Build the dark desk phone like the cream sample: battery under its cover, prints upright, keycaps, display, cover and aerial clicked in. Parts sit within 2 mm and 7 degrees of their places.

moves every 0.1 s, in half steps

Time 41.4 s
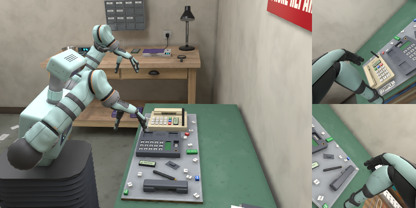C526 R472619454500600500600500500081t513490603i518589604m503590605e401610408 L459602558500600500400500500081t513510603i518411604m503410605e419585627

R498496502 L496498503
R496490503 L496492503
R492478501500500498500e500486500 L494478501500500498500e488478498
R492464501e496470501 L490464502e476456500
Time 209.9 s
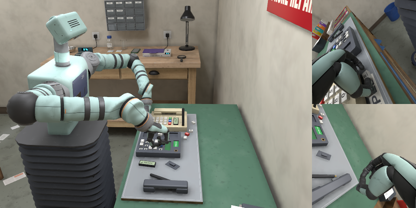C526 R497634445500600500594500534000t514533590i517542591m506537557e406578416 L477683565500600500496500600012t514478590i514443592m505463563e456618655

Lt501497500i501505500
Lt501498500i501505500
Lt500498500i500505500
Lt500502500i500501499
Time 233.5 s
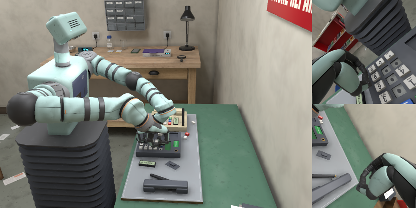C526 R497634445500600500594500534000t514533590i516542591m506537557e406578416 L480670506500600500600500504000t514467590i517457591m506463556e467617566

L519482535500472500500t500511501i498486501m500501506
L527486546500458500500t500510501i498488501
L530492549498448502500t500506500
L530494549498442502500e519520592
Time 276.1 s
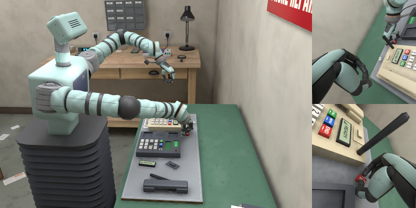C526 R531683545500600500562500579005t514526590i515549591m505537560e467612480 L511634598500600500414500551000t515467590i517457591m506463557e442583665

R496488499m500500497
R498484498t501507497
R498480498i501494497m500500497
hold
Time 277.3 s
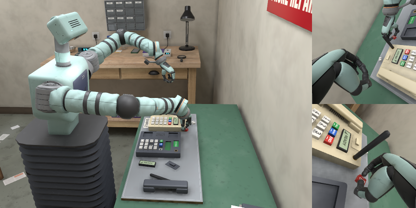C526 R530675543501600499554500584005t515526591i516549592m505538553e467609474 L511634598500600500414500551000t514467590i517457591m506463557e442583665

R464474458502444502500
R462482458500436502500
R464488460500432502500e495520497
R464490462500432502500
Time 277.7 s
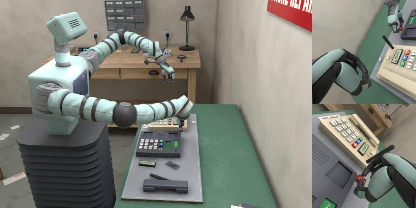C526 R521671533500600500507500600005t515526591i516549592m505538553e465613468 L511634597500600500414500551000t514466590i517457591m506463557e442583665

R464494462498432502500
R464496462498430502500e503524526
R464496462498430502500e502528530
R464500462498432502500e504514532
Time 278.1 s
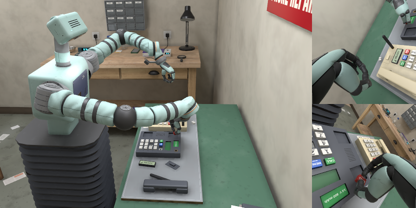C526 R514670525499600500456500590005t515526591i516549592m505538553e465618470 L511635598500600500414500551000t514466590i517457591m506463557e442583665

R464500462498432502500e505498529
R462498462498430500500e506494523
R462498460498432500500
R462500458496434501500
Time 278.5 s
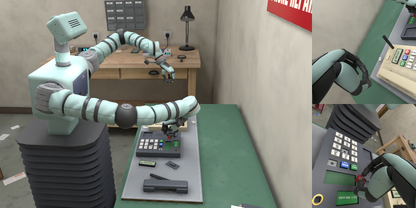C526 R508670518500600499421500561005t515526591i516549592m505538553e465617473 L511634598500600500414500551000t514466590i517457591m506463557e442583665

R461502456496436503500
R459502457498440502500
R462504460498448500500
R467506463498460500500
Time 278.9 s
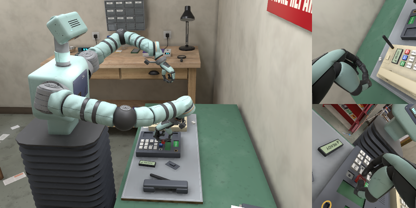C526 R499671509500600498401501515005t515526591i516549592m505538553e464617468 L511634598500600500414500551000t514466590i517457591m506463557e442583665

R477514476498478502500
R488522490498490502500
R495514497
hold
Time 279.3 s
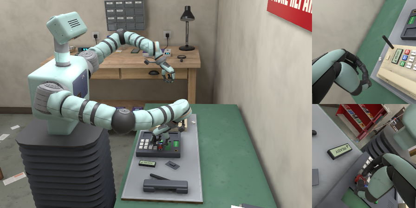C526 R497675506500600497400500504005t515526591i516549592m505538553e463619466 L511634598500600500414500551000t514466590i517457591m506463557e442583665

hold
hold
R498502498
R498508498498500498500
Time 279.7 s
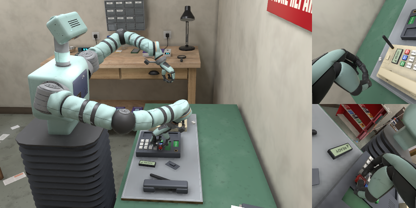C526 R497675506500600497400500504005t515526591i516549592m505538553e463619467 L510634598500600500414500551000t514466590i517457591m506463557e442583665

R498508498
R498506498
hold
hold
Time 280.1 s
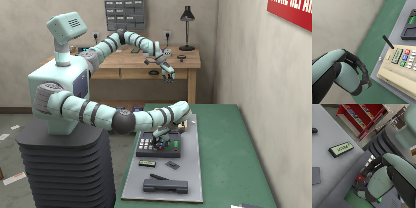C526 R497677506500600496400500504005t515526591i516549592m505538553e463620467 L511634598500600500414500551000t514466590i517457591m506463557e442583665

hold
Rt500504499i500497499
Rt499500500i500499500
Rt500499500i500501500
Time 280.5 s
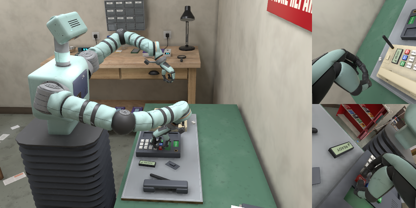C526 R497677506500600496400500504005t515525591i515549592m505538553e463620467 L510634598500600500414500551000t514466590i517457591m506463557e442583665

Rt500498500i500502500
Rt500497500i500503500
Ri499506500m500499503
Rt500499500m500499504
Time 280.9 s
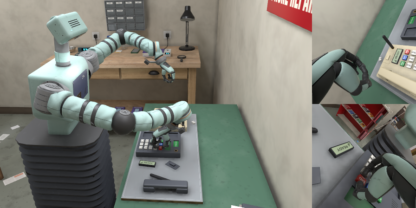C526 R497677506500600496400500504009t515523591i515551591m505537554e463620467 L511635598500600500414500551000t514466590i517457591m506463557e442583665

Rt500501500i499506500m500499504
R496490499t500501500
R496482499i499506501
R496476503i500502501m500500502
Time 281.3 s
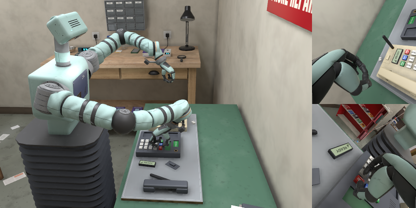C526 R497675506500600496400501504011t515523591i514557592m505536558e463619467 L510634598500600500414500551000t514466590i517457591m506463557e442583665

R498474511i500499500m500500503
R498478513m500500504
hold
hold
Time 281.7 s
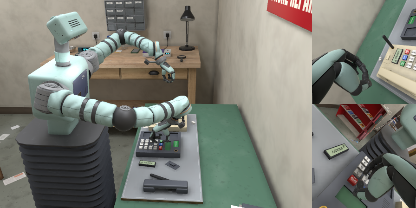C526 R497672508500600496400500504010t515523591i514555592m505536562e464617468 L511635598500600500414500551000t514466590i517457591m506463557e442583665

Rm500500501 Li500501499
hold
R497500496t500504500i501495500
R497506496
R497510494t500504500i501495500
R498510490i500495500
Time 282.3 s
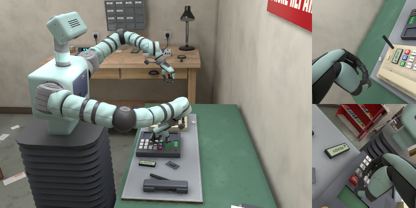C526 R497673507500600496400500504005t515526591i515551592m505536562e464618468 L510634598500600500414500551000t514466590i517457591m506463557e442583665

R498510490t500502500i500495500
R497510494i500495500
R498510498t500503500i501495500
R498512498t500504500i501495500
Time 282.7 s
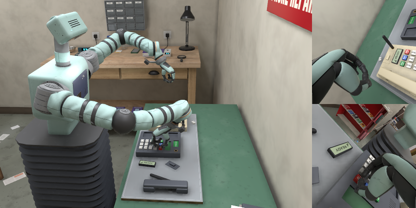C526 R497676506500600496400500504000t515529591i516546592m505536562e463620468 L510634598500600500414500551000t514466590i517457591m506463557e442583665

R498514498t500504500
R496518499t500504500
R498520498
hold
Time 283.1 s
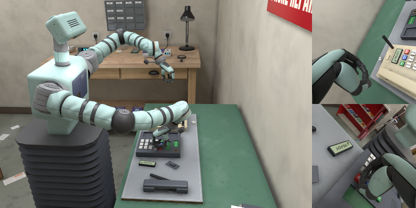C526 R497677507501600496400501504000t515533589i517541590m505536562e463621468 L510634598500600500414500551000t514466590i517457591m506463557e442583665

R499510496
R499494496
R498478498t500503501
R497464507t500504500
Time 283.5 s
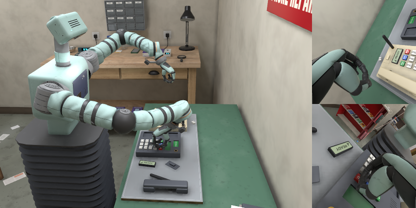C526 R497676506500600495400500504000t515533591i516543592m505536562e464619468 L511635598500600500414500551000t514466590i517457591m506463557e442583665

R496466509t501505497i501494496m500500499
R494482503t502511493i502489492m500500497 Li500502499
Rt503515489i503485488
Rt502515490m500500497
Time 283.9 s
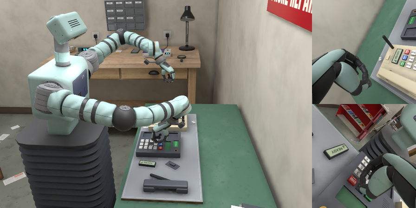C526 R497672508500600495400501504000t514534590i516542592m505536560e464617468 L510634598500600500414500551000t514466590i517457591m506463557e442583665

Ri503486489m500500497
Rt503513491i503487490
R496494499500502500500t502508495i502491494m500500497 L499496496i500501499
R496488499500516500500t501503498i501496497 L512492488500504500500t500502500i499497500m500501502
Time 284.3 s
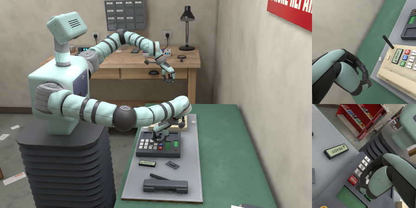C526 R497672508500600496400500505000t514534590i516542592m506536557e464616468 L511634597500600500414500551000t514466590i517457591m506463557e442583665

R498484498502532500500t501501499i501498498m500500497 L528490476500510500500t500510502i499489501m500501504
R500482498502546500500m500501498 L550492462500520498500t500514501i498484501m500500505
R499478496502560500500m500501500 L566494449502530498500
R497478496502570500500i500499499m500500502 L573500444502538500500t500507499
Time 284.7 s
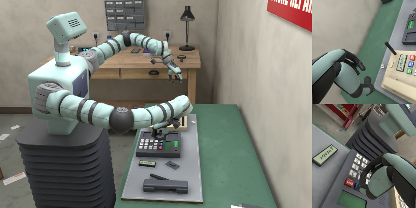C526 R497668508499600496408501538000t514533590i517542591m506537554e462616461 L521633590500600500422500563012t514478591i515443592m506463561e452585658

R497478496502574500500 L573506446500542498500
R497478496502576500500t500501499 L566526449500544498500
R495478497502576500500m500500501 L559548457500542498500
R495480497502576500500 L546574465500536498500
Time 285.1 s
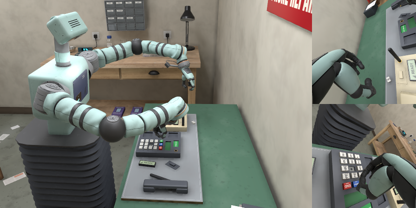C526 R497664507498600498443501582000t514533590i517543591m506537556e455616447 L537640579499600500447499585016t514480590i515441592m506463562e467595643

R498480498502576500500 L536592473500530498500
R498480498502576500500e462484446 L525602481500522498500
R498480498502576498500 L514606489500516498500
R497480496502574498500 L507598495502512498500
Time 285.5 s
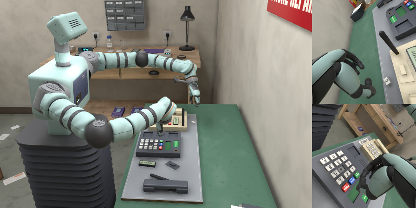C526 R497660507498600499499501600000t514533590i517543591m506537557e447612435 L543662574499600499463500593016t514480590i515441592m506463562e473611631

R495480497502574498500i500498499 L502586498502508498500
R498480498502576498500 L498566498
R498480498502576500500 L498546500500502498500e502524479
R497478496500576500500 L498522500
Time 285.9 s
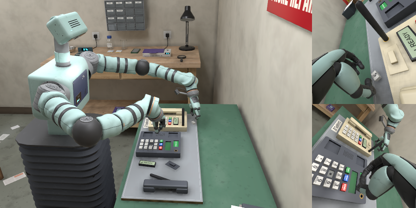C526 R497656506499600500547500588000t514533590i516542591m506537557e441605428 L544676573500600500467500594016t514480590i515441592m506463562e473620626

R497476496500576500500
R499474496500576498500
R500466490500572498500
R499444472500548500500
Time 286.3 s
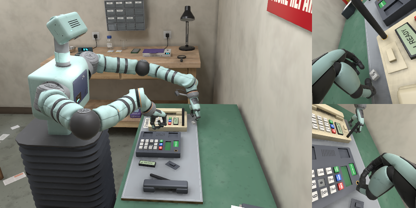C526 R497650504500600500590500543000t514533590i516542591m506537557e441598429 L544678573500600500467500594016t514480590i515441592m506463562e473620625

R497424452500522500500
R497428427t501502499 L496496501
R497444407
R499464396
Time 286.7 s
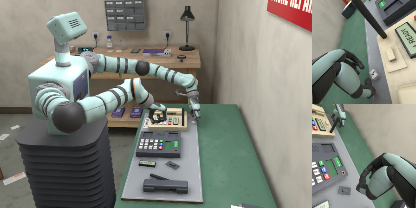C526 R496636489501600500594500534000t515533590i516542591m506537557e429589422 L544678574500600500467500594016t514480590i515441592m506463562e473620626

R500482392
R498494391
R498496391
R499498394
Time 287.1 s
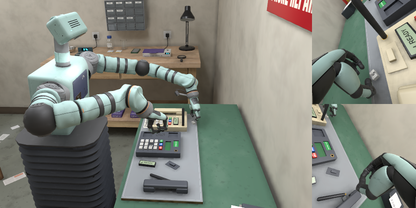C526 R496634465500600500594499534000t515533590i516542591m506537557e413587415 L544678574500600500467500594016t514480590i515441592m506463562e473620626

R498498403
R497498419
R499498437
R500496467
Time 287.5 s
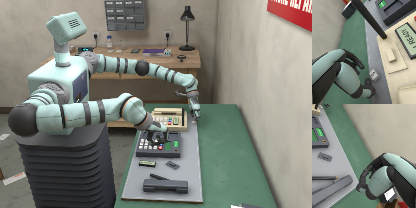C526 R496634446500600500594499534000t515533590i516542591m506537557e405586414 L544678573500600500467500594016t514480590i515441592m506463562e473620626

R499496492
hold
hold
hold
